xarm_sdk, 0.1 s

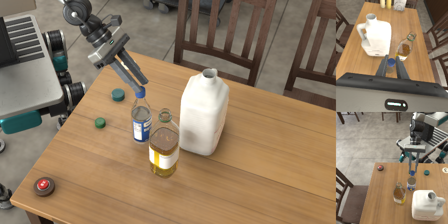R 588 368 257, 52 44 -73, 65 -76 1, 27. Camera 1453 68 1205, -59 27 -76, 39 92 2
arm.set_servo_cartesian([587.8, 368.0, 257.1, 179.5, -43.4, 40.9])
arm.set_gripper_position(176)

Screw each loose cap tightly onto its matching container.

arm.set_servo_cartesian([587.2, 366.0, 246.1, 179.9, -43.0, 40.2])
